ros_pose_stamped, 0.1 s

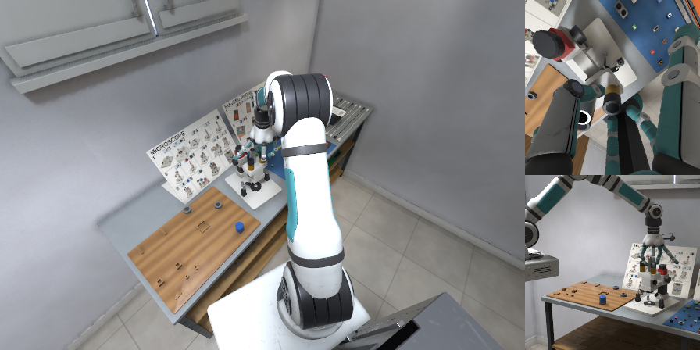R 629 -187 245, 1 1 -100, -98 -21 -1, 46, tips 0 -31 147, 111 -36 131, 18 25 147, -18 25 147, -112 -36 130. Base. Camera 12 148 904, 58 -31 -75, -48 -88 0
pose: {position: {x: 0.6293, y: -0.1872, z: 0.2448}, orientation: {x: -0.778, y: 0.628, z: -0.002, w: 0.006}}
gripper: {position: 0.0463}
thumb: {thumb_x: 0.0000, thumb_y: -0.0313, thumb_z: 0.1468}
index: {index_x: 0.1106, index_y: -0.0358, index_z: 0.1314}
middle: {middle_x: 0.0184, middle_y: 0.0254, middle_z: 0.1466}
ring: {ring_x: -0.0180, ring_y: 0.0250, ring_z: 0.1468}
little: {little_x: -0.1119, little_y: -0.0360, little_z: 0.1301}
base: {forward: 0.0000, left: 0.0000, turn_left: 0.000}

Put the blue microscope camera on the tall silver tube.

pose: {position: {x: 0.6279, y: -0.1853, z: 0.2778}, orientation: {x: -0.780, y: 0.626, z: -0.002, w: 0.005}}
gripper: {position: 0.0497}
thumb: {thumb_x: 0.0000, thumb_y: -0.0326, thumb_z: 0.1468}
index: {index_x: 0.1123, index_y: -0.0364, index_z: 0.1296}
middle: {middle_x: 0.0186, middle_y: 0.0260, middle_z: 0.1466}
ring: {ring_x: -0.0193, ring_y: 0.0264, ring_z: 0.1469}
little: {little_x: -0.1127, little_y: -0.0363, little_z: 0.1296}
base: {forward: 0.0002, left: 0.0000, turn_left: 0.000}
